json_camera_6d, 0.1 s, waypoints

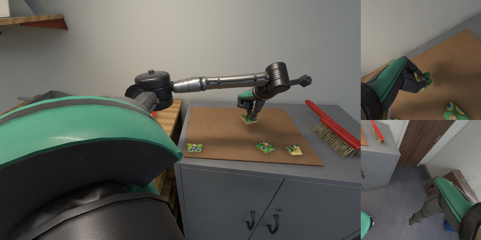R 406 225 -89, 7 80 60, 86 -34 37, 96, tips 15 -12 123, 21 106 124, 4 106 125, -13 107 122, -28 104 102. L 277 -20 609, 7 80 60, 9 60 -80, 1, tips 15 -35 125, 16 -57 126, 7 -44 67, -10 -41 60, -21 -40 54. Base. Head 60 35. Camera 1358, -7 -80 -60
{"right": {"position": [0.406, 0.225, -0.089], "rotation": [-0.499, -0.491, 0.714, 0.864, -0.344, 0.367], "gripper": 0.096, "thumb": [0.015, -0.012, 0.123], "index": [0.021, 0.106, 0.124], "middle": [0.004, 0.106, 0.125], "ring": [-0.013, 0.107, 0.122], "little": [-0.028, 0.104, 0.102]}, "left": {"position": [0.277, -0.020, 0.609], "rotation": [0.994, -0.110, 0.024, 0.086, 0.596, -0.799], "gripper": 0.001, "thumb": [0.015, -0.035, 0.125], "index": [0.016, -0.057, 0.126], "middle": [0.007, -0.044, 0.067], "ring": [-0.010, -0.041, 0.060], "little": [-0.021, -0.040, 0.054]}, "base": [0.000, 0.000, 0.000], "head": [1.049, 0.606]}

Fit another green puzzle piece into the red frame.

{"right": {"position": [0.406, 0.224, -0.089], "rotation": [-0.499, -0.493, 0.712, 0.864, -0.348, 0.364], "gripper": 0.096, "thumb": [0.015, -0.012, 0.123], "index": [0.021, 0.106, 0.124], "middle": [0.004, 0.106, 0.125], "ring": [-0.013, 0.107, 0.122], "little": [-0.028, 0.104, 0.102]}, "left": {"position": [0.247, -0.024, 0.619], "rotation": [0.991, -0.124, 0.058, 0.120, 0.590, -0.798], "gripper": 0.000, "thumb": [0.016, -0.043, 0.122], "index": [0.017, -0.050, 0.124], "middle": [0.007, -0.044, 0.066], "ring": [-0.010, -0.041, 0.059], "little": [-0.021, -0.040, 0.054]}, "base": [-0.001, 0.000, 0.000], "head": [1.048, 0.606]}
